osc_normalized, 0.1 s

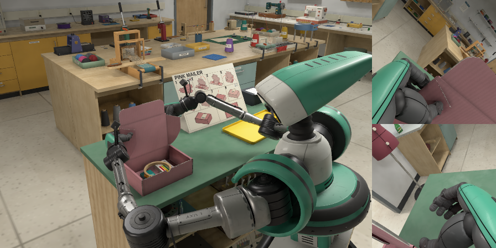R 678 -86 161, 7 88 -48, 98 -15 -14, 47, tips 15 15 124, 21 77 125, 4 77 125, -13 77 122, -28 80 110. L 674 76 180, 13 -98 -15, -99 -15 8, 3, tips 14 -36 123, 18 -53 125, 6 -54 126, -13 -58 121, -28 -62 109. Base. Camera -133 835 734, 52 -74 -43, -82 -58 0

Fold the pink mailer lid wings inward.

[0.008, 0.032, 0.004, 0.001, 0.000, 0.051, 0.21, -0.001, 0.008, 0.002, 0.000, -0.010, 0.000, 0.000, -0.010, 0.000, 0.000, -0.010, 0.001, 0.000, -0.013, 0.000, 0.000, 0.000, 0.000, 0.000, 0.000, 0.000, 1.00, 0.000, 0.000, 0.000, 0.000, 0.000, 0.000, 0.000, 0.000, 0.000, 0.000, 0.000, 0.000, 0.000, 0.000, 0.000, 0.000, 0.000, 0.000]
